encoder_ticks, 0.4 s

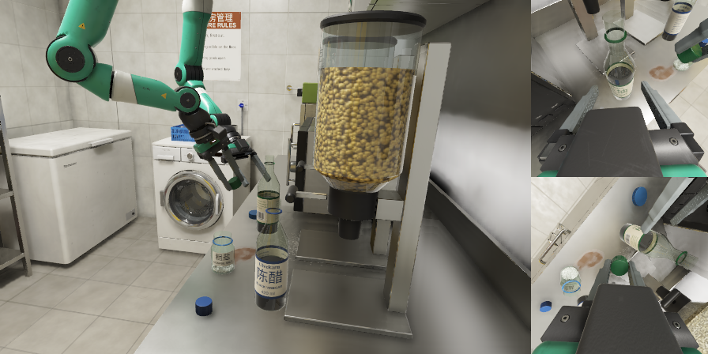R joints -32 -32 111 -1 -50 -100, 180 -91 176, 42 25 -87, 64 60 48, 30. L joints -37 -26 84 1 -7 -1, 216 39 147, 62 -46 -63, -60 -80 0, 80. Torso joints 593. Base. Camera 405 -916 431, -16 95 -27, 98 17 3
1688,1681,3316,2040,1481,913,30,1632,1753,3006,2054,1966,2042,80,593,0,0,2048

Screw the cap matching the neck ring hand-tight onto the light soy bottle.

1620,1563,3530,2046,1490,521,0,1632,1754,3006,2040,1965,2056,80,593,0,0,2048
